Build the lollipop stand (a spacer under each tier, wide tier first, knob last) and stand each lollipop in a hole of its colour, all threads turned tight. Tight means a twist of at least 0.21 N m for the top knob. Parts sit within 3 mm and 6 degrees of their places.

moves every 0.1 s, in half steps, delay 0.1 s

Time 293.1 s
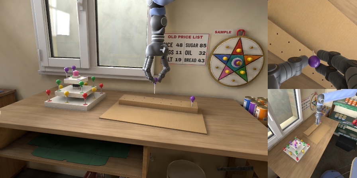C516 R525543457501600500405501469014t500481676i515518677m485517678e567432360

R390478502e471482547
R390478506e459458551
R394476509e454456554
R393476512e457470555
R394478514e458484557
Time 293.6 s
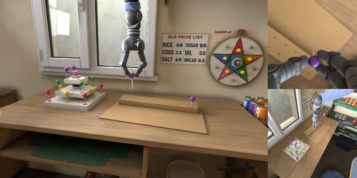C516 R497538458501600499405501469014t500481676i515518677m485517678e558422373

R394478518499500503500e452486559
R393478521e448484560
R394478522
R395476524
R397478528
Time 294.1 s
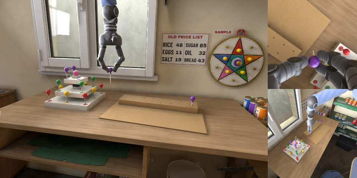C516 R469533464500600499405500469014t500481676i515518677m485517678e543417390

R397478532e430482560
R397478532e414456555
R397478532e412456552
R397482532e421480551
R399488531e425498551
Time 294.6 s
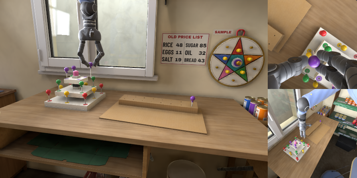C516 R442528473500600499405500469014t500481676i515518677m485517678e522408406

R418498525
R445508516
R470512507
hold
hold
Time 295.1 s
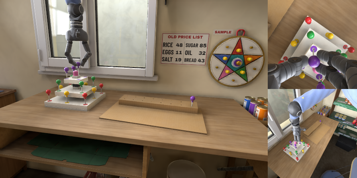C516 R426529479500600499405499469014t500481676i515518677m485517678e508409416

hold
hold
R496500497
R496504497
R497506495
R499506494
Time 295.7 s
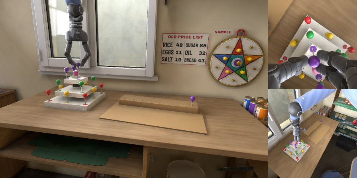C516 R426530478500600499405499469014t500481676i515518677m485517678e508409416

R497506495
R496508497
R496508497
R499508498
R499508498
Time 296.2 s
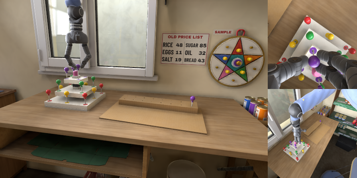C516 R426532478500600499405499469014t500481676i515518677m485517678e508411416

R496510497
R496510497
R496508497
R497508499
R497508499
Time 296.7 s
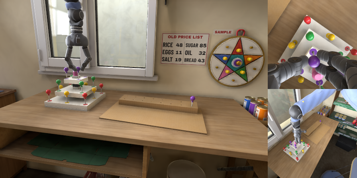C516 R426535478500600499405499469014t500481676i515518677m485517678e508413417

R497506499
hold
hold
hold
hold
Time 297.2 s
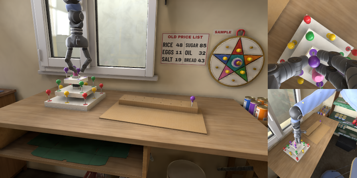C516 R426537478500600499405499469014t500481676i515518677m485517678e508414418

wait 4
Rt500505498i500497499m500495498
Rt500501500i500499500m500499500
Rt500499500i500501500m500501500
Rt500497500i500503500m500503500
Ri500503500m500503500
Rt500498500
hold
Rt500499500m500502500
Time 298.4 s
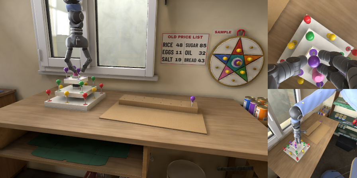C516 R426537478500600499405499469020t500478676i515521677m485520678e508414418

R498488496t500498500i500501500
R498466496
R506446494m500501500
R529438487
R558448478t500498501i500503501m500503500
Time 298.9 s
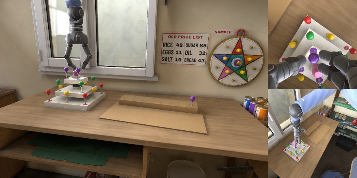C516 R427531478499600499405499469023t500476676i515522678m485522678e509411416

R586472470m500502500e565486447
R601496464e575498444
R606508464t500499500i500501500e576510443
R604514465e576518443
R601520464e574522443
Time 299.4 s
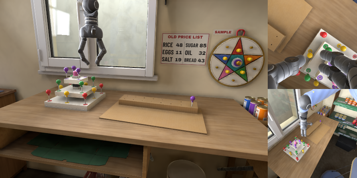C516 R450526470499600499405499469027t500475677i515525678m485524678e527408401

R601520464e569524443
R604522465e567524439
R606520469e565526438
R605520471e560526438
R604522474e554524440
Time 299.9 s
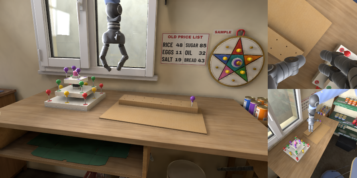C516 R478532461499600499405499469028t500474677i515525678m485524678e547413384

R605522476
R607520479
R607520484e543528445
R608522486e536522449
R607520488
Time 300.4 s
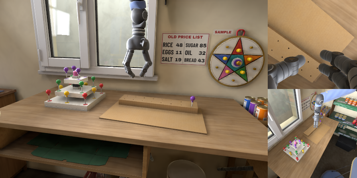C516 R507538456499600499405499469028t500474677i515525678m485524678e560420367

R608520490
R607522493
R607522497e519522472
R608520499501500497500e515516476
R608518499e513518482
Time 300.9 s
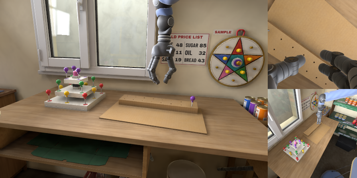C516 R537545454499600499405498469028t500474677i515525678m485524678e568426356

R607522497
R606524500e518546486
R604528499
R592530498
R564526500
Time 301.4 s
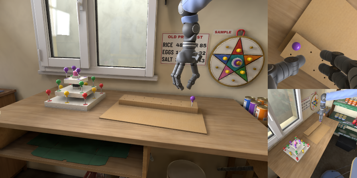C516 R567552454499600499405498469028t500474677i515525678m485524678e572434351

R536520499
R512510498
hold
hold
hold
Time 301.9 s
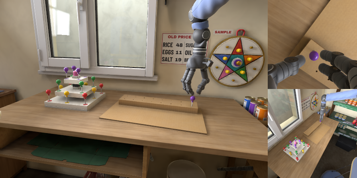C516 R577558454499600499405499469028t500474677i515525678m485524678e573437351

hold
R496514500
R496530500e500526513
R497538499e505542509
R498532496
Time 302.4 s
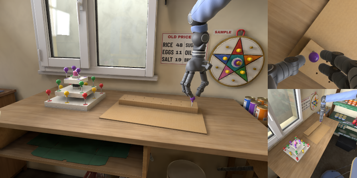C516 R576562454500600499405499469028t500474677i515525678m485524678e573439352

R498518496
hold
R495496498
Rt500505500i500495500m500495500
hold
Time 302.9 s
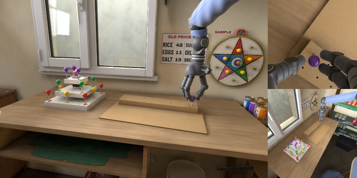C516 R576566454500600499405499469028t500474677i515525678m485524678e573443352

Rt500505500i500495500m500494500
Rt500505500i500495500m500494500
Rt500502499i500498499m500498499
Rt500505498i500496498m500497498
Rt500508496i500494497m500494497
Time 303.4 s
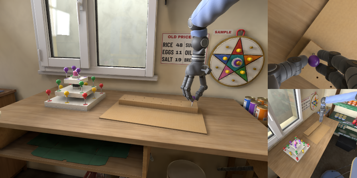C516 R576566454500600499405499469016t500480677i515519678m485518678e573443352

Rt500510497i500493498m500493498
R497492499t500509497m500494498
R497474499
R496452497m500494498
R487436498
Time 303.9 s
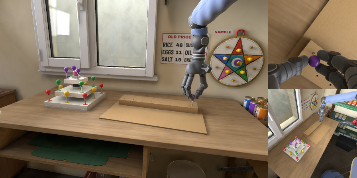C516 R576563454500600499405499469014t500482676i515518678m485517678e573443352

R474430498
R440442498e495478503
R410456496e494480506
R393466496e491484514
R389472496e492490515
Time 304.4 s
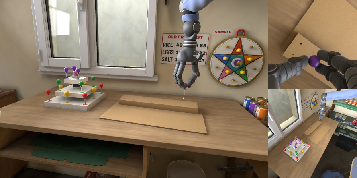C516 R562549454500600500405500469014t500482676i515518678m485517678e573437349

R388476494e491492521
R388480494e488488524
R387480497e485488531
R386478499e483488536
R387478501e478486544
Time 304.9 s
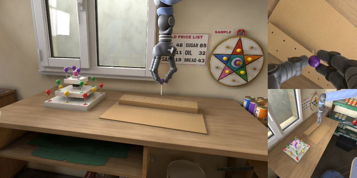C516 R533543453501600499405500469014t500482676i515518678m485517678e570433354

R387480506e475486547
R388480512e470486554
R390480515e460468560
R391478522e450452563
R392478526e447462567
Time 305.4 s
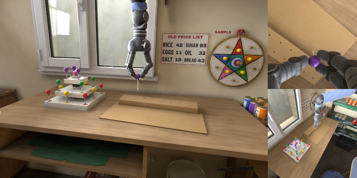C516 R504539456501600499405500469014t500482676i515518678m485517678e562426368

R394478531e448478568
R396480535e446486569
R398478543e442488570
R400478546e437488570
R402480550e433490570
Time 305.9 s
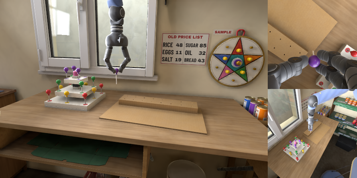C516 R476534466500600499405500469014t500482676i515518678m485517678e546417387

R405480555e430492569
R406480557e428496568
R407480559e424496566
R408482558e419492561
R407484559e405472555
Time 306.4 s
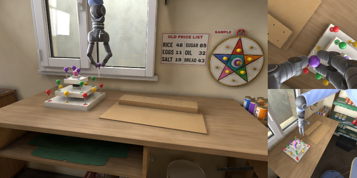C516 R451529482500600499405500469014t500482676i515518678m485517678e526414406

R408486558e402470550
R414490555
R436504541
R463514524
R484510508
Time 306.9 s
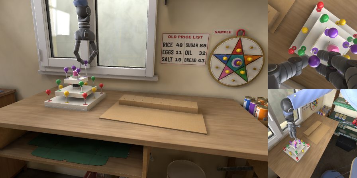C516 R431529496500600498405500469014t500482676i515518678m485517678e502410419

hold
hold
hold
hold
hold
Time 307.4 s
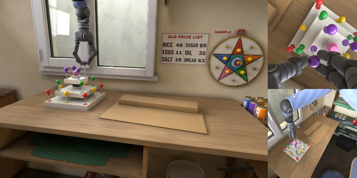C516 R430530496500600499405500469014t500482676i515518678m485517678e501411420

R497500499
R498502496
R498502492498500501500
R498502492
R497504495
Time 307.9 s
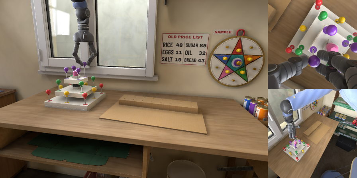C516 R430530496499600498405499469014t500482676i515518678m485517678e501412420

R498506496
R499508498i500493497
R497508499
R496508497
R496508497
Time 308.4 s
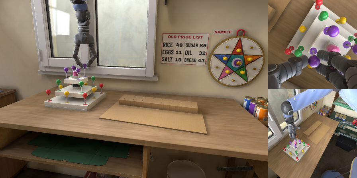C516 R430533495499600498405499469013t500482676i515518677m485517678e502413421

R498508496
R497508499
R497508499
R497508499
R496506497
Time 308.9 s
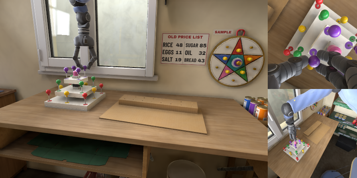C516 R430536495499600498405499469013t500482676i515518677m485517678e502415422

hold
hold
hold
R499498498t500506498i500495499m500495499
Rt500502499i500498499m500498499
Rt500499500i500501500m500501500
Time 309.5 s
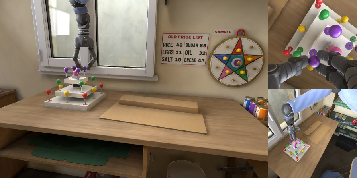C516 R430537495499600498405499469013t500482676i515518677m485517678e502416422

Rt500498500i500502500m500502500
Rt500497500i500503500m500503500
hold
Rm500502500
Rt500499500m500502500
R496492497t500499500
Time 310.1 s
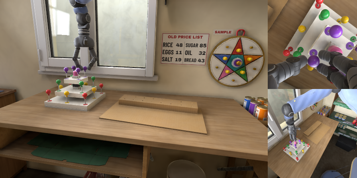C516 R430537495499600498405499469020t500478676i515521678m485520678e502416422

R496474497t500499500e495486496
R497452495t500499500i500501500m500501500e497474490
R496438471e512468480
R496436441t500495500i500505500m500505500e527466470
R497446413t500494500i500505500m500505500e538468461
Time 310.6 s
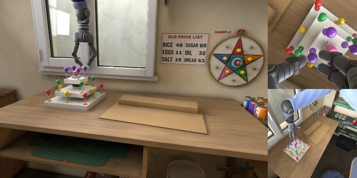C516 R430529493499600499405499469023t500477676i515522678m485522678e503410419

R496456398e544472459
R494464392e546478459
R494470390m500501500e545482460
R493476388e541486462
R495482394497500499500e538490466
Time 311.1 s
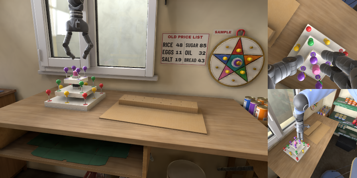C516 R429518467499600500405499469033t500471676i515527678m485527678e515402407

R494496417e529500478
R495506444
R497508472
hold
hold
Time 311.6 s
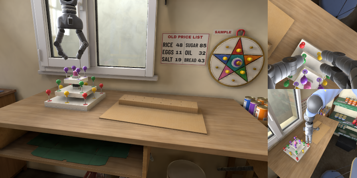C516 R429517449500600499405499469034t500471676i515527678m485527678e521400402

hold
hold
hold
hold
hold
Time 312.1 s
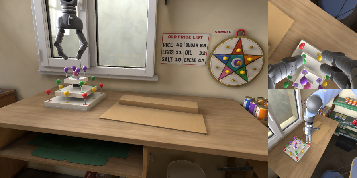C516 R429517449500600499405499469034t500471676i515527678m485527678e521401402

hold
hold
hold
hold
hold
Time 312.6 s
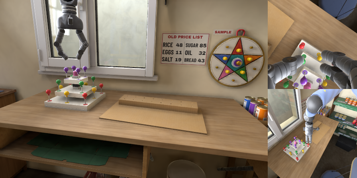C516 R429517449500600499405499469034t500471676i515527678m485527678e521401402

done
